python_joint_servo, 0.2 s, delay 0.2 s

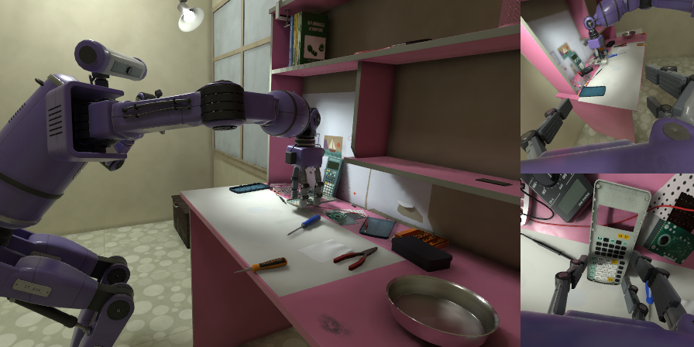R joints 126 78 -89 78 -79 83 25, 709 -321 44, 0 0 -100, 3 -100 0, 72. L joints 36 60 49 141 -65 75 -12, 433 167 248, 40 -84 -36, -91 -41 -5, 128. Torso joints 222. Camera 148 -1121 328, 44 87 -21, 89 -45 2
right.servo_j([2.191, 1.369, -1.547, 1.364, -1.375, 1.455, 0.437])
right.gripper.move(0.072)
left.servo_j([0.628, 1.051, 0.854, 2.464, -1.139, 1.309, -0.218])
left.gripper.move(0.128)
torso.move(0.222)

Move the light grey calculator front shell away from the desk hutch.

right.servo_j([2.199, 1.371, -1.543, 1.363, -1.373, 1.467, 0.436])
right.gripper.move(0.066)
